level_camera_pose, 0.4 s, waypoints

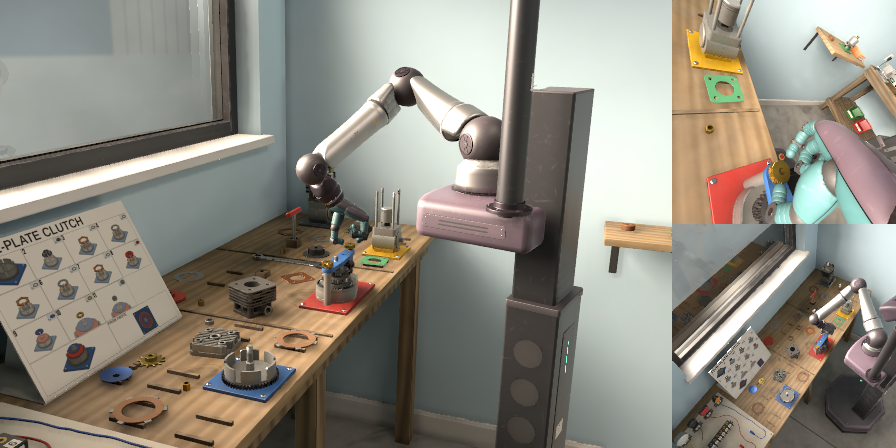R 42 503 1660, -1 100 0, 92 1 39, 20, tips 17 22 107, 17 72 108, 6 44 74, -10 40 66, -21 39 60. Base. Camera 618, 0 26 97, 100 -1 0
R510626665499600500592501539020t500500500i500500500m500500500r500500500l500500500 B500500500

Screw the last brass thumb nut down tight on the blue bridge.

R511626666500600500511500599021m500500499r500500499l500500499
